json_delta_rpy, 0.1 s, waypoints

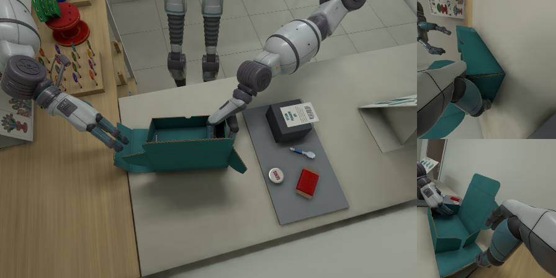R 743 -186 965, 10 43 -90, 61 69 40, 77, tips 21 9 153, 30 106 154, 6 107 154. L 716 151 845, 75 19 -63, -19 98 6, 3, tips 19 -46 152, 28 -70 153, 5 -70 153. Base. Camera 1036 75 1633, -40 2 -92, -4 100 4

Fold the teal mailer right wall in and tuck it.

{"right": {"position": {"x": -3.6, "y": 19.1, "z": -3.3}, "rotation": {"roll": -1.3, "pitch": 7.0, "yaw": -12.5}, "grip": 0.64, "thumb": {"thumb_x": -0.2, "thumb_y": 0.0, "thumb_z": 0.0}, "index": {"index_x": 0.0, "index_y": -0.5, "index_z": 0.0}, "middle": {"middle_x": 0.0, "middle_y": -0.5, "middle_z": 0.0}}, "left": {"position": {"x": 0.0, "y": 1.8, "z": -7.8}, "rotation": {"roll": 0.0, "pitch": -0.8, "yaw": -0.5}, "grip": 0.00, "thumb": {"thumb_x": 5.2, "thumb_y": -27.1, "thumb_z": -11.0}, "index": {"index_x": 0.5, "index_y": 16.0, "index_z": -6.5}, "middle": {"middle_x": 0.8, "middle_y": 8.7, "middle_z": -3.7}}, "base": {"forward": 0.0, "left": 0.1, "turn_left": 0.0}}
